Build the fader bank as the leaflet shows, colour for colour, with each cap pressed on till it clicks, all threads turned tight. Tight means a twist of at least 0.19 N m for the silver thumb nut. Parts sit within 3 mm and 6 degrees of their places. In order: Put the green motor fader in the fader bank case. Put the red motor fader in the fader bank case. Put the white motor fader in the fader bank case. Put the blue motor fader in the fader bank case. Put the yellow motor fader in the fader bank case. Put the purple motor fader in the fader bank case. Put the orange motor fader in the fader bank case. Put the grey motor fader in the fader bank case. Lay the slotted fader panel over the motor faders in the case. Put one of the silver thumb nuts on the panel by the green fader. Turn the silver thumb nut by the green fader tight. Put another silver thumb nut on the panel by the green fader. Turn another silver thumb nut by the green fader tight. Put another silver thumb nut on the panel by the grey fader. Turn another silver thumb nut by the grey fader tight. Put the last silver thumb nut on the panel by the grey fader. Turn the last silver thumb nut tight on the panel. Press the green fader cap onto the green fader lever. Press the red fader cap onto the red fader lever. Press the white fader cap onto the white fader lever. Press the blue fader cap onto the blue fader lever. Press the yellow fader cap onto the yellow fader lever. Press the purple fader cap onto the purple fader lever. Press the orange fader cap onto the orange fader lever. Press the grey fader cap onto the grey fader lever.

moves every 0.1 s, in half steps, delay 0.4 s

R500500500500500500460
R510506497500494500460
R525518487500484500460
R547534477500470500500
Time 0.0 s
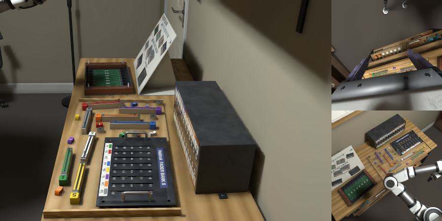C526 R359590509500600499500501600110e387555593

R570550468500456500460
R586560461500446500460
R595564456500440500460
R596566455499438498500
R596566455499438498500
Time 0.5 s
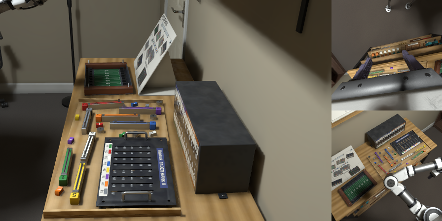C526 R369597505500600500479500598070e388556592

R598566454499440498500
R598568454499440498500
R596568455499438498500
R596566455499438498500
R598566454499438498500
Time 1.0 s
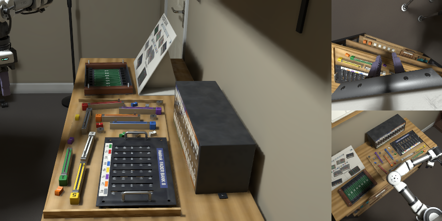C526 R395615493499600500429499571030e392560583

R598568454501438497500
R594564454501440497500
R588560457499444498500
R567556468499458498500
R535550481499478498500
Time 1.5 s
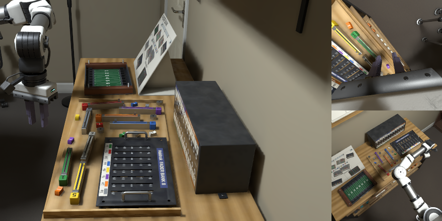C526 R422634481499600501402499520030e396569567

R512532493499492498500
R503512498
hold
R500500500499500498500
hold
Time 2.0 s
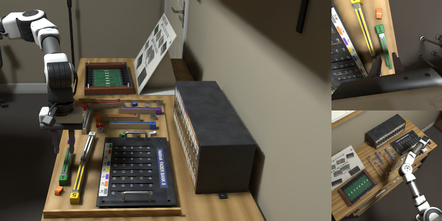C526 R436647474499600500401499489030e397578554

hold
R500510500
R501526497
R501538497
R501540497
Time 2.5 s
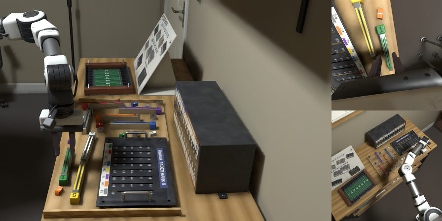C526 R436648474500600500401500488030e397578555

R500538500
R500534500
R500524500
hold
hold
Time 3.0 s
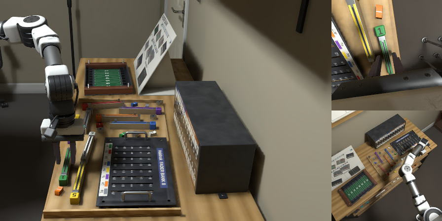C526 R436657473500600500401500488030e397583554

R500500500500500500470
R500500500
hold
hold
hold
hold
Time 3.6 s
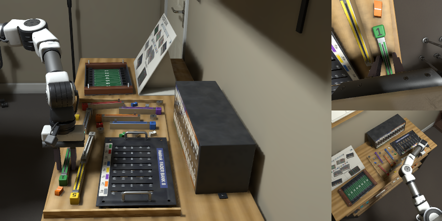C526 R436660473500600500401500488026e397585554

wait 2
R500478500
R499452503
R500424516500498500500
R500414535500492500500
R500438572500484500500
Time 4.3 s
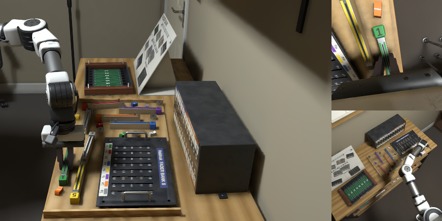C526 R436658473500600500401500488015e397584554

R501474604501476502500
R501494620501472502500
R499500624501472502500
R499500624500472500500
R500500623500472500500
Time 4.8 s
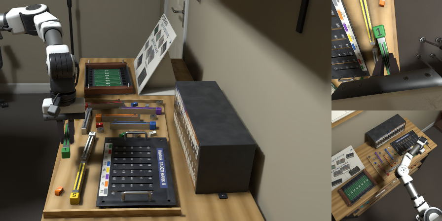C526 R436642488501600500403500477015e397573569

R500502623501472502500
R500502623501472502500
R500500623501472502500
R500498623500472500500
R499500621500472500500
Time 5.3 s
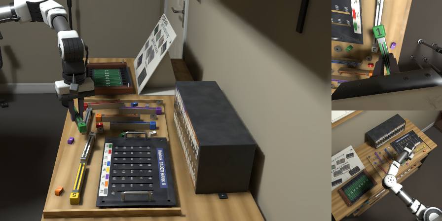C526 R436642522500600500412500452015e390569599

R498500622501472502500
R498500622501472502500
R500500623500472500500
R502500622500472500500
R502500622500474500500
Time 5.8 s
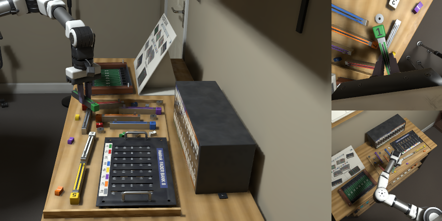C526 R436642555500600500428500431015e376567621

R499498621502474499500
R499498621503472501500
R499500621501472502500
R499500621500472500500
R500500623500472500500
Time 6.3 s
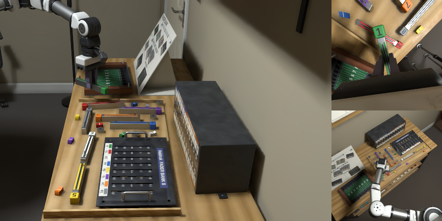C526 R436642589500600500448500415015e360566636

R500500623500472500500
R499500621502472499500
R499498621502472499500
R499498621500474500500
R500500623500474500500
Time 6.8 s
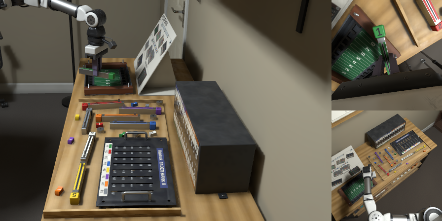C526 R436642623500600499473499404015e349568644

R501502620502472499500
R501500620503472501500
R502500617503474501500
R500504607502476499500
R501524576502482499500
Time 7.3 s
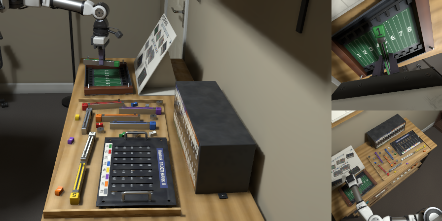C526 R436642656500600499499499400015e347572646

R502544543502490499500
R503550517
R500544504
R501526497
hold
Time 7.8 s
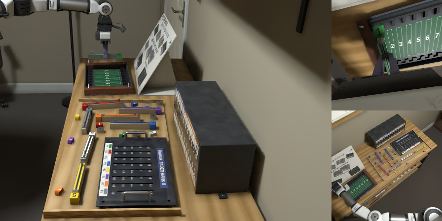C526 R436647680500600500518500402015e354580643

hold
hold
R503508501
R504520502
R504524502
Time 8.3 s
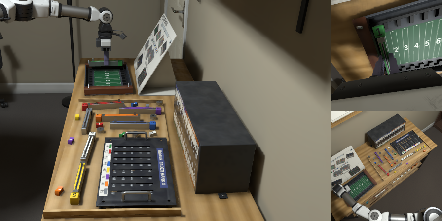C526 R436653680500600500518500402015e354583643

R503522501
R500520500
R500520500
R500512500
hold
R500502500
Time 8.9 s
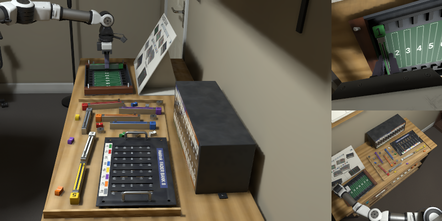C526 R437658681500600500518500402015e356586642

hold
R500502500500500500510
R500502500500500500507
hold
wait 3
R500496500
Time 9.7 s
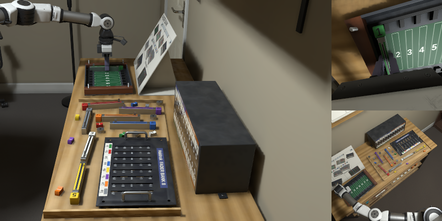C526 R437660681500600500518500402020e356587642

R500478500
R501454497500502500500
R502426487500510500500
R503414473500524500508
R505442446500546500500
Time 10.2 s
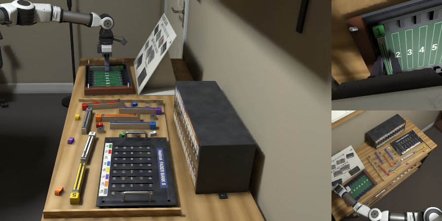C526 R437659681500600500518500402022e356586642

R507478422498566501500
R508498412498576501500
R509500409500578500500
R507502410500576500500
R508502412498576501500
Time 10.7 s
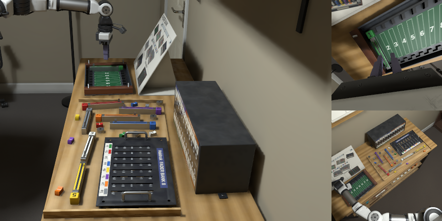C526 R438643669500600500485500401027e351576644

R510500411498576501500
R510500411498576501500
R508500412498576501500
R507500410500574500500
R509500409500574500500
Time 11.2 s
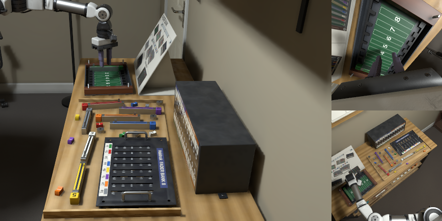C526 R440643645500600500422500437030e350574644

R510500411498576501500
R508502412498576501500
R508502412500576500500
R508500412500576500500
R508498412498576501500
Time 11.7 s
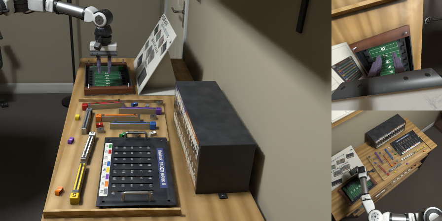C526 R443643620500600500400500504030e355574641

R507500410498576501500
R508500412500576500500
R509500413500574500500
R509502420500568500500
R505516446500546500500
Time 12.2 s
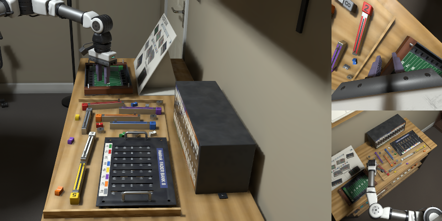C526 R445643596500600500428500570030e364575635

R503526473498522501500
R501520490498508501500
hold
hold
hold
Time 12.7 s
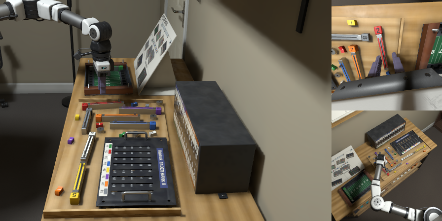C526 R447647578500600500471500596030e372578629

R503500494499502498500
R505500485499506498500
hold
hold
R500500500
hold
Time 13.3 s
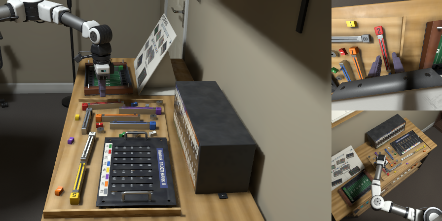C526 R447647577500600500474500596030e373578628

R500504500
R500518500
R500532500
R499540498
R500540500
R500536500
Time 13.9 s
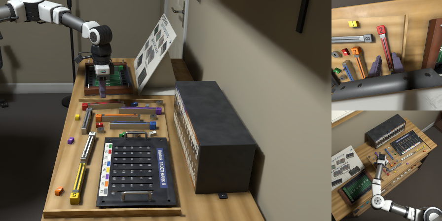C526 R447648576500600500475500597030e373579628

R500532500
R502518499
hold
R500500500
R498500501500500500470
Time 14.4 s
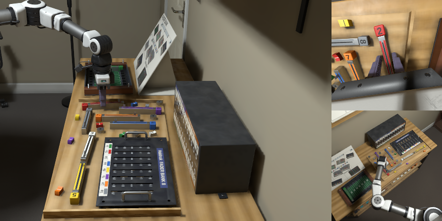C526 R447658576500600500475500597030e374584627

hold
R500500500
hold
hold
hold
hold
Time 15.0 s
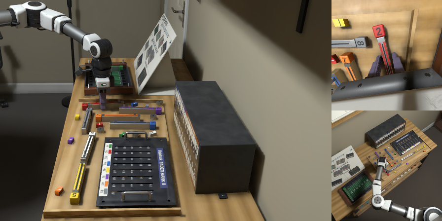C526 R447660576500600500475500597020e374585627

hold
R500478500
R498452501
R499422510500490500500
R498410524501476502500
R497438550500454500500
R494478573500434500500
